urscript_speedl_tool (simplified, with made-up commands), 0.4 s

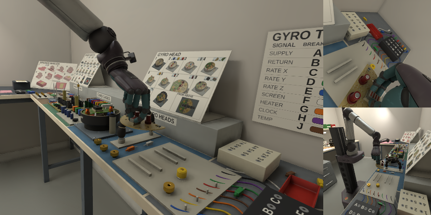R -65 141 495, 0 100 0, 88 0 -48, 10, tips 15 33 124, 23 59 125, 6 58 125, -10 43 56, -22 42 51. Base. Camera 1081, 1 21 98, 100 -7 0

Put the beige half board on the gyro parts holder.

speedl(in_tool([-0.039, 0.089, 0.173, 0.02, 0.00, 0.45]), a=5)
rq_move(255)
set_thumb([0.000, 0.000, 0.000])
set_index([0.000, 0.000, 0.000])
set_middle([0.000, 0.000, 0.000])
set_ring([0.000, 0.000, 0.000])
set_little([0.000, 0.000, 0.000])
set_base([0.000, 0.000, 0.000])
